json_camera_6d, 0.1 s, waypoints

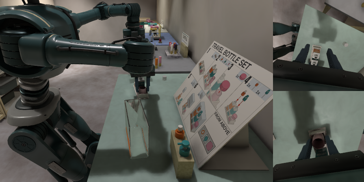R 29 -10 854, 2 90 44, -99 8 -11, 41. L -11 -214 960, 3 88 47, 99 -9 11, 52. Base. Camera 428, -2 -89 -46
{"right": {"position": [0.029, -0.010, 0.854], "rotation": [0.138, 0.437, -0.889, -0.990, 0.082, -0.113], "gripper": 0.041}, "left": {"position": [-0.011, -0.214, 0.960], "rotation": [-0.142, -0.460, 0.877, 0.989, -0.093, 0.111], "gripper": 0.052}, "base": [0.000, 0.000, 0.000]}

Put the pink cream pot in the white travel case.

{"right": {"position": [0.029, -0.010, 0.854], "rotation": [0.138, 0.448, -0.883, -0.990, 0.073, -0.118], "gripper": 0.048}, "left": {"position": [-0.011, -0.214, 0.960], "rotation": [-0.142, -0.460, 0.877, 0.989, -0.093, 0.111], "gripper": 0.052}, "base": [0.000, 0.000, 0.000]}
